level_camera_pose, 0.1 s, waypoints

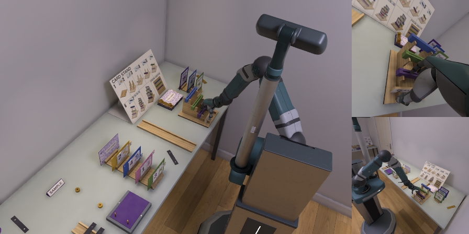R 265 1205 1301, -1 100 2, -50 -2 87, 48, tips 15 4 124, 15 90 125, 6 44 74. Base. Camera 1279, 5 69 72, 100 -7 0
R566801575499600502450498587048t500500500i500500500m500500500 B500500500

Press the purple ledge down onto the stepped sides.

R567805575500600500450500587049i500501500m500500501 B499500500
